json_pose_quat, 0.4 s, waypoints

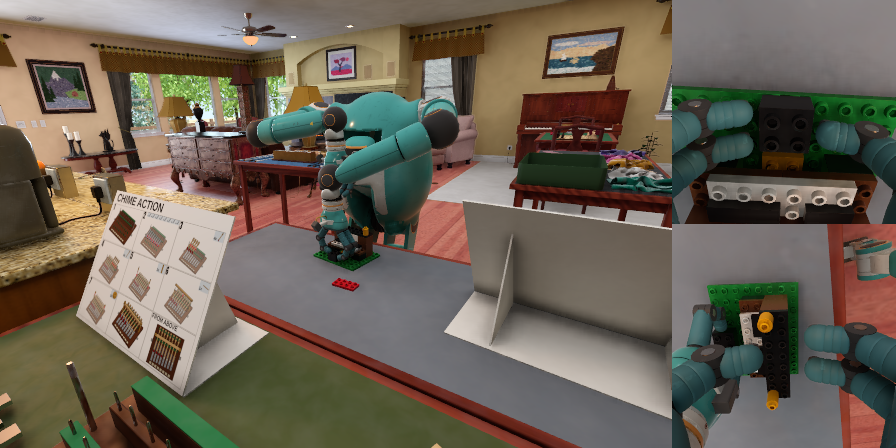R 339 42 163, 0 0 -100, -99 15 0, 25, tips 0 -22 129, 12 20 131, -12 20 131. L 441 96 17, -1 2 -100, -17 -99 -1, 38, tips 0 28 129, 12 -26 131, -12 -27 131. Base. Camera 1183 609 436, -78 -53 -33, -55 83 -4
{"right": {"position": [0.339, 0.042, 0.163], "rotation": [0.002, -0.652, 0.758, 0.001], "gripper": 0.025, "thumb": [0.000, -0.022, 0.129], "index": [0.012, 0.020, 0.131], "middle": [-0.012, 0.020, 0.131]}, "left": {"position": [0.441, 0.096, 0.017], "rotation": [0.008, -0.997, 0.083, 0.005], "gripper": 0.038, "thumb": [0.000, 0.028, 0.129], "index": [0.012, -0.026, 0.131], "middle": [-0.012, -0.027, 0.131]}, "base": [0.000, 0.000, 0.000]}

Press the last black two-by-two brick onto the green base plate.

{"right": {"position": [0.339, 0.041, 0.163], "index": [0.012, 0.021, 0.131]}, "left": {"position": [0.441, 0.097, 0.031], "rotation": [-0.004, -0.997, 0.077, 0.007], "gripper": 0.030, "thumb": [0.000, 0.024, 0.129], "index": [0.012, -0.023, 0.130], "middle": [-0.012, -0.023, 0.130]}}
